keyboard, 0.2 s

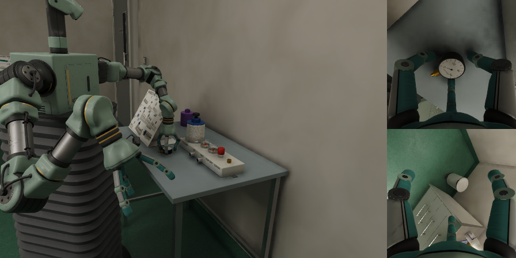R -115 358 601, 52 85 -11, 57 -44 -70, 142, tips 0 -82 147, 71 41 147, -71 41 147. L -119 529 1334, 0 100 0, 88 0 48, 70, tips 0 43 146, 36 -21 146, -37 -22 146. Base. Camera 547, 1 29 96, 100 -5 0

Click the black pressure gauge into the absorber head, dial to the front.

L> x8 thumb 0 -4 0 index -3 2 0 middle 4 3 0
